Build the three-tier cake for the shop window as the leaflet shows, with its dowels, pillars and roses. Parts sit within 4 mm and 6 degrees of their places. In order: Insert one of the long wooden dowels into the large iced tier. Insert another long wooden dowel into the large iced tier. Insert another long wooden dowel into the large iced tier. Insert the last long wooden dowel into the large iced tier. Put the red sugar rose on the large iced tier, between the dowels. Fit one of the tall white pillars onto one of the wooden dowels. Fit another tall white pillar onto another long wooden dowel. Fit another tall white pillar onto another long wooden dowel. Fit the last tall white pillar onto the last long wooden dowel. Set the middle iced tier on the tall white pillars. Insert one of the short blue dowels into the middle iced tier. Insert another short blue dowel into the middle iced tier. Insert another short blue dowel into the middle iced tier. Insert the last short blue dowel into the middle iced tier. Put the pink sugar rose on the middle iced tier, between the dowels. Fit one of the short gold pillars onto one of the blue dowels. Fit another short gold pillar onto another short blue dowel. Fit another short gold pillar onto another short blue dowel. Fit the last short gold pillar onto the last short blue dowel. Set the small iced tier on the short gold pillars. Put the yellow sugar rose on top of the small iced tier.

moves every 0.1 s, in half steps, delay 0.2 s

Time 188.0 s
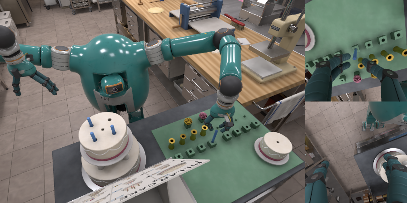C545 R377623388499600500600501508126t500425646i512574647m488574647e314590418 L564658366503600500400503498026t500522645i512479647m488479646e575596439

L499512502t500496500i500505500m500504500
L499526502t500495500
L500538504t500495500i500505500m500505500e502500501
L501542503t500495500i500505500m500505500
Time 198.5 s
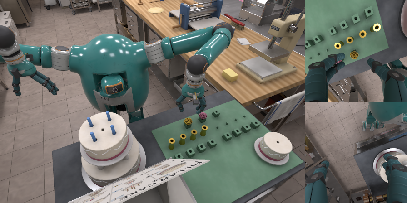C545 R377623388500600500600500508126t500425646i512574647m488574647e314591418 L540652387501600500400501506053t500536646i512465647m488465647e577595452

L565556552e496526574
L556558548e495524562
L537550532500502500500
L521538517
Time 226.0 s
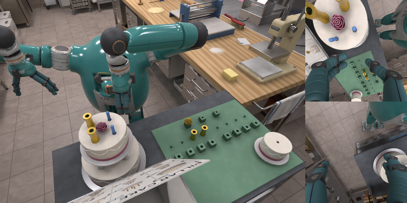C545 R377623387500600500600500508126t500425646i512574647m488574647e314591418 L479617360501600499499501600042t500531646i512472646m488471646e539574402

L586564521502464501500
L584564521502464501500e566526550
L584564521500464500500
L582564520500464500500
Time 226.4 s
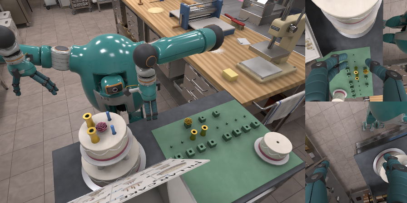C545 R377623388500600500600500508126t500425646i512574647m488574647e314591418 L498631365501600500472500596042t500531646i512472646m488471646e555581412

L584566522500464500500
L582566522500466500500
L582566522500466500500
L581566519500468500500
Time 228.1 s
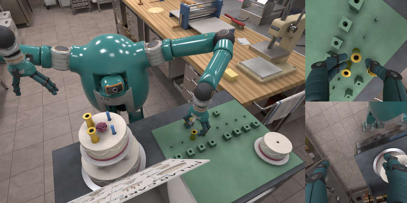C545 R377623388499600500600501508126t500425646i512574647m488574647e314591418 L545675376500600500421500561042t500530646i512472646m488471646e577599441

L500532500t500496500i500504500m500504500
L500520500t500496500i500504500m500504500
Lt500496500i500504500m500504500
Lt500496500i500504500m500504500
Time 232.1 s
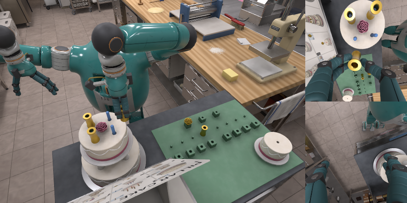C545 R377623388499600500600501508126t500425646i512574647m488574647e314591418 L471604345499600501484499599018t500518645i512483646m488482647e521572395

L488512493500502500500
hold
L500500500497500501500
hold
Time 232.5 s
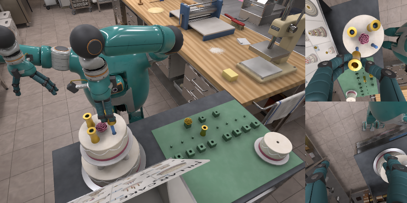C545 R377623387499600500600501508126t500425646i512574647m488574647e314591418 L463604342500600500487500599018t500518645i512484646m488483646e512573392

hold
L495510502498500499500
L491520505496500499500
L496522505
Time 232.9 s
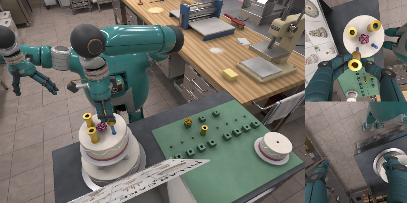C545 R377623388499600500600501508126t500425646i512574647m488574647e314591418 L463605342500600499487501599018t500518645i512484646m488483646e513573392

L499522504e508500501
L500520500
L500518500
L500528500
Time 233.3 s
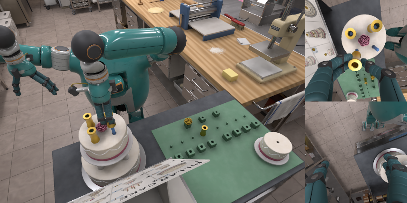C545 R377623388499600500600501508126t500425646i512574647m488574647e314590418 L462610343500600497487503599018t500518645i512484646m488483646e515573392

L500536500
L500538500
L500536500
L500528500
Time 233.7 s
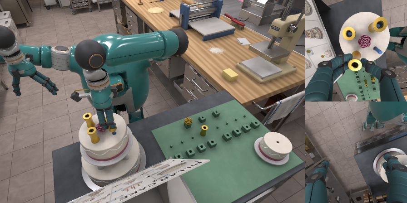C545 R377623387499600500600501508126t500425646i512574647m488574647e314591418 L462616343500600498487502599018t500518645i512484646m488483646e517576391

L500518500
hold
hold
hold
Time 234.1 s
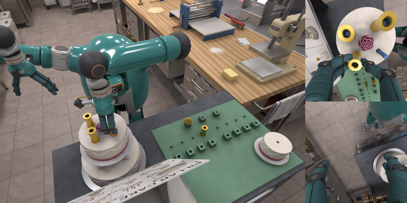C545 R377623388499600500600501508126t500425646i512574647m488574647e314590418 L462621343500600497487503599018t500518645i512484646m488483646e519577391

Lt500493498i500505499m500505499
L500500500t500497499i500502499m500502499
L500490500t500501500i500499500m500499500
L502480501t500502500i500498500m500498500
L502464501t500503500i500497500m500497500
L507452503500498500500t500504500i500496500m500496500
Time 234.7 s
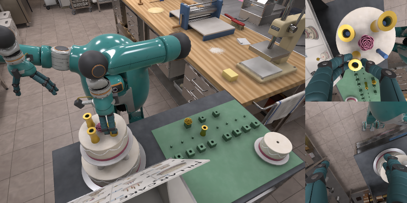C545 R377623387499600500600501508126t500425646i512574647m488574647e314591418 L462620343500600498487502599020t500519645i512483646m488482646e518577391

L524454510500494500500t500509500i500490500m500491500
L546466518500490500500
L569486527500486500500e560484533
L585504536500482500500
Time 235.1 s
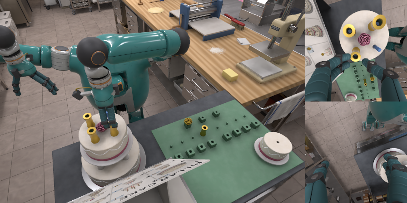C545 R377623388499600500600501508126t500425646i512574647m488574647e314590418 L465612344500600498485502599030t500524645i512478646m488477646e518574393

L590526538502480501500t500501500
L587544537502478501500i500499500
L585556534502476501500
L584556533502474501500
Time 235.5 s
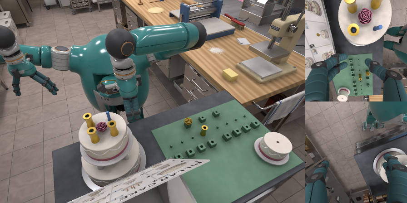C545 R377623388499600500600500508126t500425646i512574647m488574647e314591418 L482612351500600497472503596041t500530645i512472646m488472646e535573401

L581556534502474501500e568522551
L581556534503474499500
L581556534500474500500
L579560534502474501500
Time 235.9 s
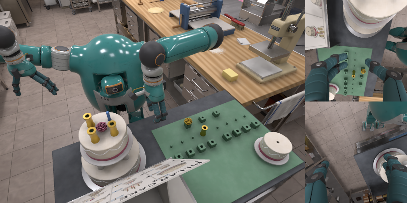C545 R377623387499600500600500508126t500425646i512574647m488574647e314591418 L500625358500600498454502589041t500530645i512471646m488472646e553579411

L582558532502472501500
L582558532500472500500
L579560534500474500500
L579560534502476501500
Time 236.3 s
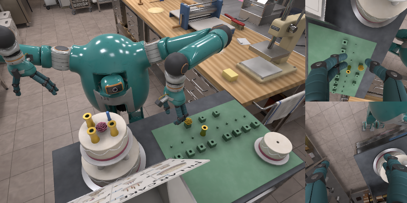C545 R377623387499600500600500508126t500425646i512574647m488574647e314590418 L518637366500600499437501577041t500530645i512471646m488472646e565586424

L579562534502476501500
L577562533500476500500
L577562533501478498500
L577562533501480498500
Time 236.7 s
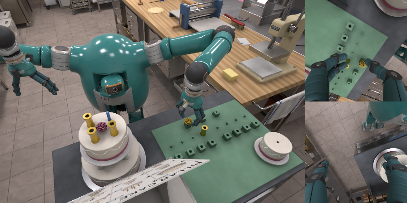C545 R377623388499600500600500508126t500425646i512574647m488574647e314590418 L538653374500600500421500562041t500530645i512471646m488472646e575594441

L571564528500482500500
L561562524500484500500
L542552519500490500500
L522540511
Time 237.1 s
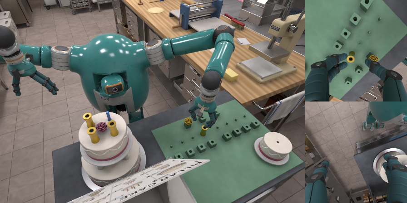C545 R377623388499600500600500508126t500425646i512574647m488574647e314590418 L553665380500600500414500551041t500530645i512471646m488472646e577597450

L507522503
hold
hold
hold
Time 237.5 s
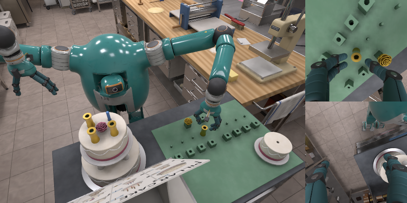C545 R377623388499600500600501508126t500425646i512574647m488574647e314590418 L559674382500600500412500547041t500530645i512471646m488472646e578599453

L500516500500498500500t500495500i500504500m500504500
L498534499
L498540499t500495500i500504500m500504500
L498534499t500495500i500504500m500504500
L500520500t500495500i500504500m500504500
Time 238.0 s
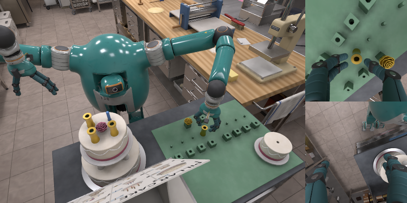C545 R377623388499600500600501508126t500425646i512574647m488574647e314590418 L559679382500600500411500546034t500526645i512474646m488475646e578600451

L500506500t500495500i500504500m500504500
Lt500495500i500504500m500504500
Lt500495500i500504500m500504500
Lt500495500i500504500m500504500
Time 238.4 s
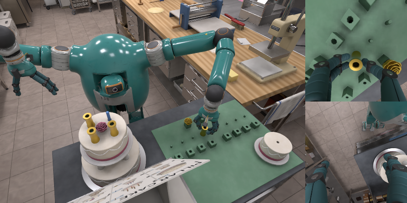C545 R377623388499600500600501508126t500425646i512574647m488574647e314590418 L559683382500600500411500546024t500520645i512479646m488479646e578600450

Lt500501500i500504500m500499500
Lt500499499i500499500m500501500
Lt500494498i500502499m500503499
Lt500490496i500504498m500506498
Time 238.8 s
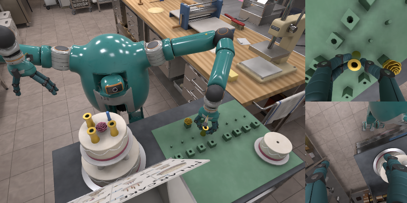C545 R377623388499600500600501508126t500425646i512574647m488574647e314590418 L559682382500600500411500546020t500518646i512482646m488480646e578600450

Lt500492497
L500498500i500506498m500506498
L500482500
L494460498t500493498m500506498
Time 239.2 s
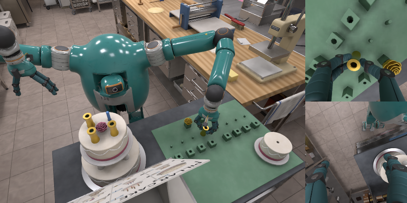C545 R377623388499600500600501508126t500425646i512574647m488574647e314590418 L559683382500600500411500546017t500516645i512481646m488481646e578600450

L477442493500498500500
L457432489m500507498
L436430483500498500500e490482477
L424428480500496500500t500492497i500506498
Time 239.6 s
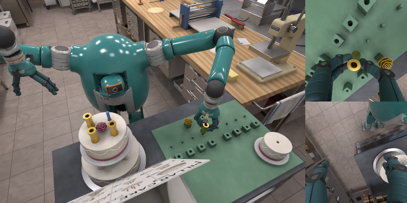C545 R377623388499600500600501508126t500425646i512574647m488574647e314590418 L555673381500600500411500545017t500516645i512482646m488481646e578599450

L420430479500496500500
L418434480502496501500i500507498
L418436480502494501500t500491497m500507498
L416434479500494500500
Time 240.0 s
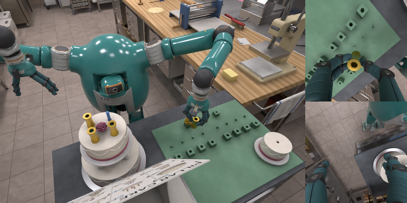C545 R377623387499600500600501508126t500425646i512574647m488574647e314591418 L541659378500600499410500543017t500516645i512482646m488481646e576595444

L416434479500496500500e466462444
L416436479500496500500t500491496i500507498m500508498e457458440
L416438478499494502500e456462444
L414438479499494502500e451464444
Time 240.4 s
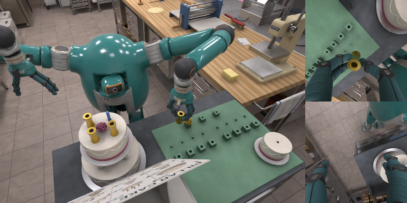C545 R377623388499600500600501508126t500425646i512574647m488574647e314591418 L522644374500600500408500540017t500516645i512482646m488481646e570588431

R500498500 L414436479500494500500e443458447
L416440479
L414440479500496500500
L412436478499494502500
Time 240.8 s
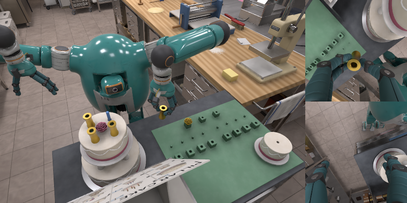C545 R377623388499600500600501508126t500425646i512574647m488574647e314590418 L503630369500600500407500536017t500516645i512482646m488482646e558579418

L414440479
L412440478500496500500e419464466
L412442478500496500500e415466470
L412444478498496499500e410470473
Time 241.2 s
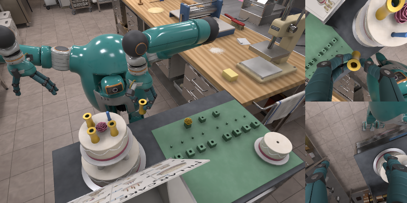C545 R377623388499600500600501508126t500425646i512574647m488574647e314591418 L482615364500600500406500533017t500516645i512482646m488482646e538570406

L416458478498496499500e413480474
L422472480e423486482
L443494486499498502500e448496486
L464510492
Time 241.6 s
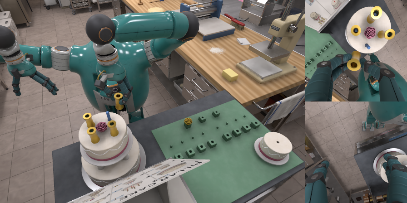C545 R377623387499600500600501508126t500425646i512574647m488574647e314591418 L465605360501600500405500530017t500516645i512482646m488482646e523565402

L484512496
hold
hold
hold
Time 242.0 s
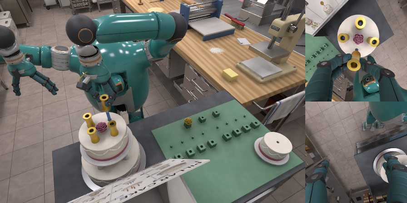C545 R377623387499600500600501508126t500425646i512574647m488574647e314590418 L456605358500600500404500529017t500516645i512482646m488482646e515565399

L497502501500500496500
L495506502501500492500
L495508502502500490500
L495510502502500490500
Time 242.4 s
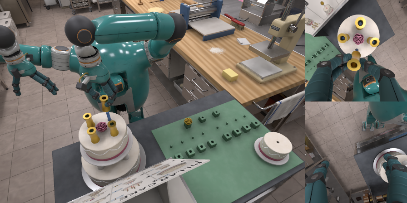C545 R377623388499600500600501508126t500425646i512574647m488574647e314590418 L455605358502600500404502529017t500516645i512482646m488482646e514565399

L497514501500500494500
L499520502
L500522500
L500520500
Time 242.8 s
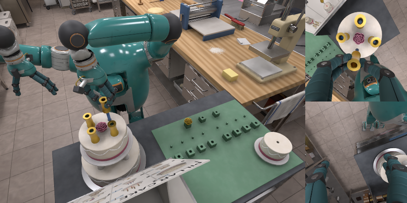C545 R377623387499600500600501508126t500425646i512574647m488574647e314590418 L454609358508600501405507529017t500516645i512482646m488482646e511565398

L500526500
L500534500
L500538500
L500536500
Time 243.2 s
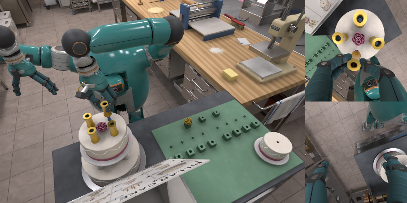C545 R377623388499600500600501508126t500425646i512574647m488574647e314590418 L454615358508600501405507529017t500516645i512482646m488482646e513567396

L500528500
L500518500
L500508500
hold
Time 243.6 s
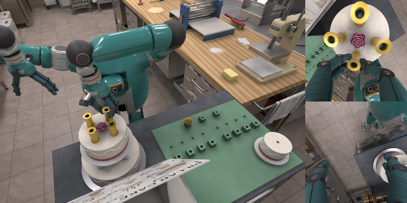C545 R377623387499600500600501508126t500425646i512574647m488574647e314590418 L454621358508600501405507529017t500516645i512482646m488482646e514569395

hold
Lt500496499i500504499m500504499
L500498500t500501500i500501500m500501500
L500490500t500501500i500498500m500498500
L500478500t500502500i500497500m500497500
L502462501t500503500i500496500m500496500e493482512
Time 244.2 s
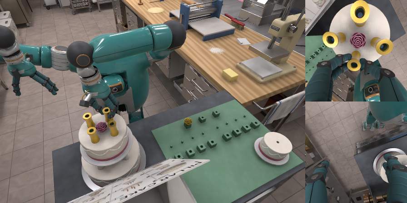C545 R377623387499600500600501508126t500425646i512574647m488574647e314590418 L454621358508600501405507529019t500517645i512482646m488481646e514569395

L508454501498498499500t500509500i500491500m500492500
L530458499498496499500t500517500i500484500m500484500
L552468499498492499500t500523500i500478500m500478500
L580482499496488499500t500527500i500474500m500474500
